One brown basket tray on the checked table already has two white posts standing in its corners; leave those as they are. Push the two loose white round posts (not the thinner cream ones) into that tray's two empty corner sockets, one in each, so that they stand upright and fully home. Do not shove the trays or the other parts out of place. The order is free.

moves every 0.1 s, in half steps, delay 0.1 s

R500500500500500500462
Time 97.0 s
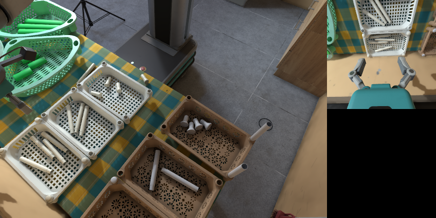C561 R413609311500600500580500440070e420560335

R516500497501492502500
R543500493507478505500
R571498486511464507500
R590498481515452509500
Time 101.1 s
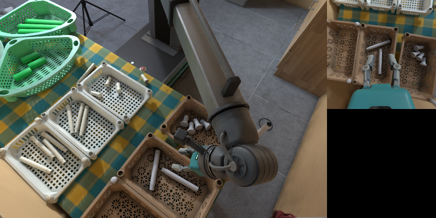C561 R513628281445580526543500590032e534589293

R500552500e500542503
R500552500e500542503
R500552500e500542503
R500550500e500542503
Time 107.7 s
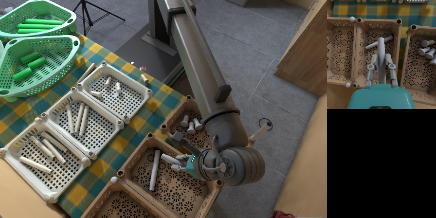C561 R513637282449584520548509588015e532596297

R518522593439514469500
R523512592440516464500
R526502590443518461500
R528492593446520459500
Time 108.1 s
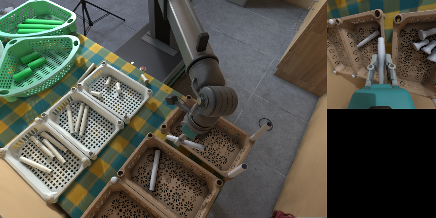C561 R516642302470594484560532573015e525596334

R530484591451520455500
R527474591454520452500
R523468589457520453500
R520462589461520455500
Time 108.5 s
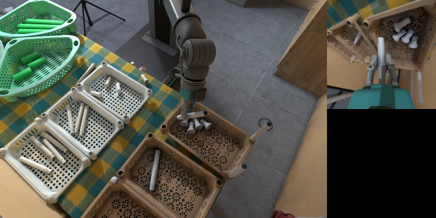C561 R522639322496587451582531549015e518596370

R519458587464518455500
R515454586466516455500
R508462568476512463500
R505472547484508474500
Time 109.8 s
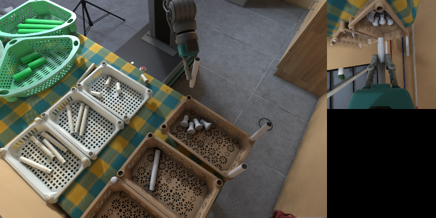C561 R527628348520561423597500526015e510599410

R500554500e502544496
R500552500e502542496
R500544500e501542502
R500530500e501536504
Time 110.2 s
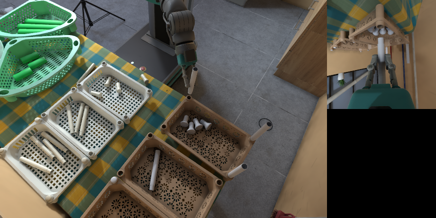C561 R527639348520562424597500526015e510609409

hold
hold
hold
hold
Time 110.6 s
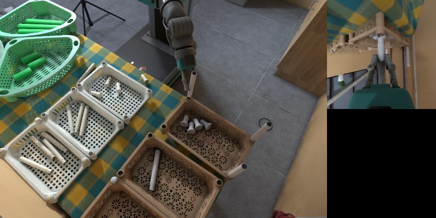C561 R527643348520561423597500526015e510613410

hold
hold
hold
hold
R500500497
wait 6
R500504500
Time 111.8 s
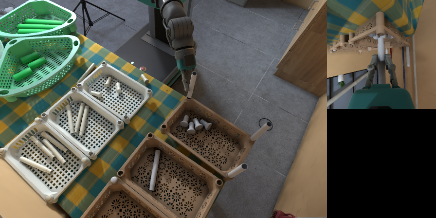C561 R527643348520561423597500526015e510613409

R500514500e500514500
R500522500e500522500
R500520500e500520500
hold
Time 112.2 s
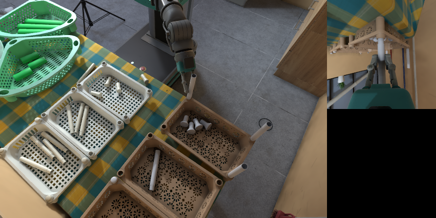C561 R527646348520561423597500526015e510616409

hold
hold
hold
R502510496507500502500
R502518493513500503500
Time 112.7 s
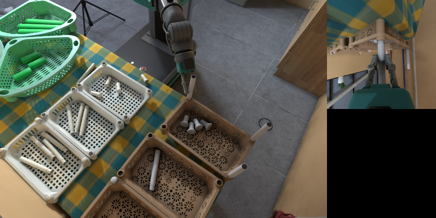C561 R527647348520561424597500526015e510617409

R501512494510500502500
hold
R500498500497500500500
R498494501494500499500
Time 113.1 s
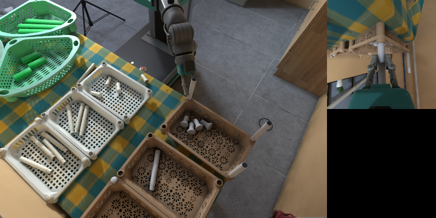C561 R527648347519565426597500526015e511617407

R498494501
R498496501497500500500
hold
hold
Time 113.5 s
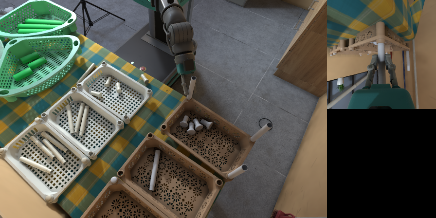C561 R527648347520563424597501526015e511617408

hold
hold
hold
hold
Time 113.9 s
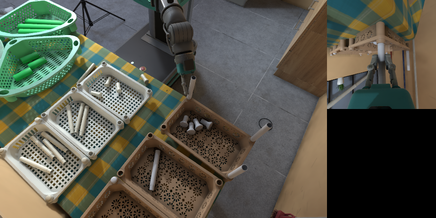C561 R527648347520562424597501526015e511617408

hold
R502502499502500499500
R502504499503500500500
hold
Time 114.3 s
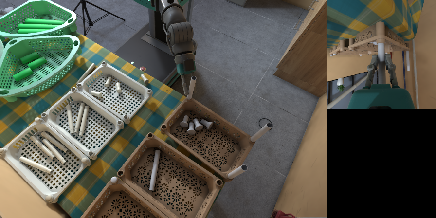C561 R527648347520563425597500526015e511617408

hold
hold
R500500500500500500527
hold
hold
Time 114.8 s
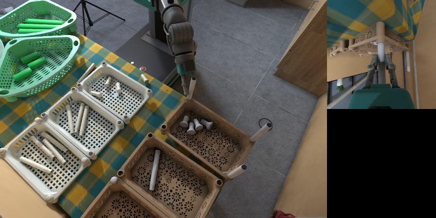C561 R527648347519564425597501526016e511617408

hold
hold
hold
hold
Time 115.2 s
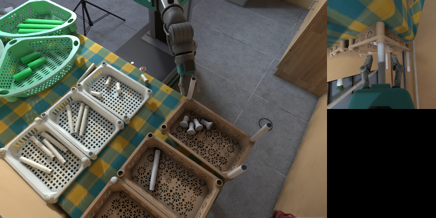C561 R527648347519564425597501526042e511617408

hold
R500496500
R500486500e500486500
R500470500e500472500
R500456500e498460501
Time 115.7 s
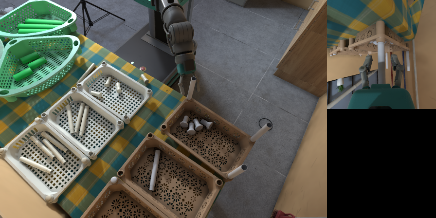C561 R527647347519564425597501526042e511616408

R500446500e500456503
R500442500e499456506
R500446500e498456504
R500448500e498458501
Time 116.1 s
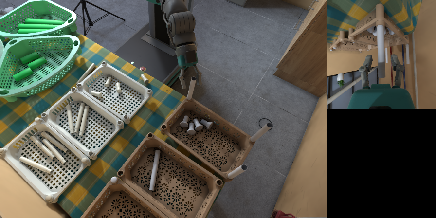C561 R527637347520562424597501526042e511606408

R500450500e500458500
R500450500e500458500
R500450500e500458500
R500454500e500458500
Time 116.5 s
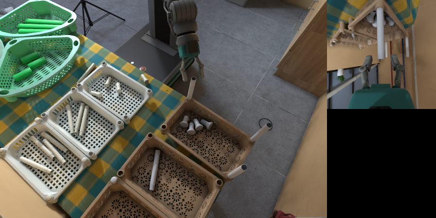C561 R527627347520562424597501526042e511596408

R500464500e500460497
R500480500e500476497
hold
hold
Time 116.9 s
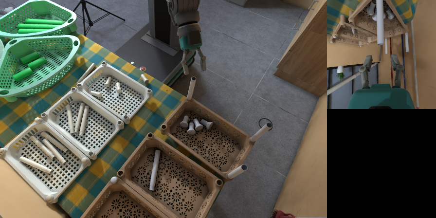C561 R527619347519564425597501526042e511588408

hold
hold
R492502483497490515497
R482504465495478532500
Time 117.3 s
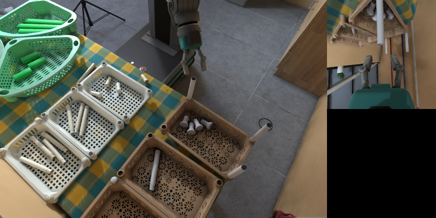C561 R527619347519564425596502527042e511588408

R474506449494468546500
R472506440494462556500
R470508437495460561500
R470506437495458561500
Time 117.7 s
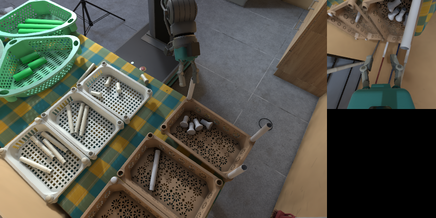C561 R521621335514566426579537549039e509588397

R471506439496456559500
R471506439498456558500
R470506437498454558500
R471506439501454558500
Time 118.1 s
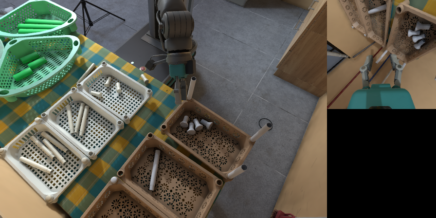C561 R515622321508569428535566567039e507588382

R472506440501454558500
R472504440502454557500
R471504439502452557500
R471506439504452556500
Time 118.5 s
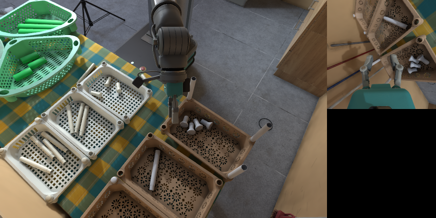C561 R509623307502572430479568570039e504588368

R472506440505452555500
R472504440505450555500
R472504440507450556500
R474504442508450555500
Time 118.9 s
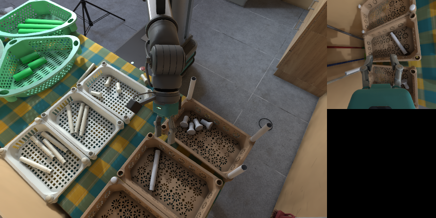C561 R503625294497574433430546554039e501588353

R474504442510450554500
R473504444509452549500
R478502454507460541500
R484502467505470529500
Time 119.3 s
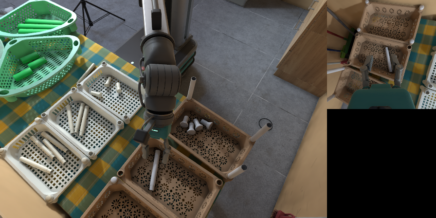C561 R497626281492576436404511525039e499588339

R492500483503484516500
R499500496501496504500
hold
hold
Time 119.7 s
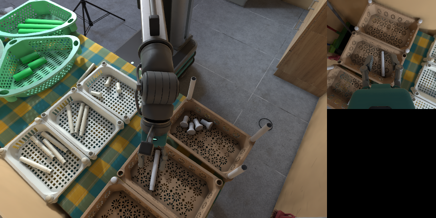C561 R496626278491577436401500514039e498588334

R500500500
R500508500e500510500
R500524500e500524500
R500540500e500538500
R500550500e500544497
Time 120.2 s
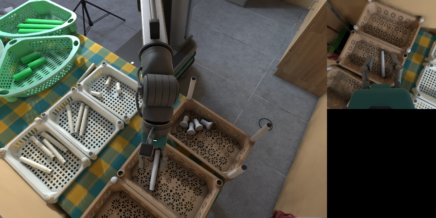C561 R496629278491577436401500515039e498591334

R500558500e499544493
R500554500e499542496
R500552500e500542497
R500550500e500542500
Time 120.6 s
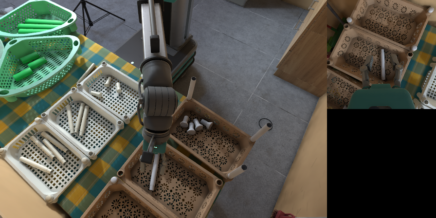C561 R496640277491578438401500515039e497601333

R500548500e501544502
R500538500e502544506
R500522500e501526504
hold
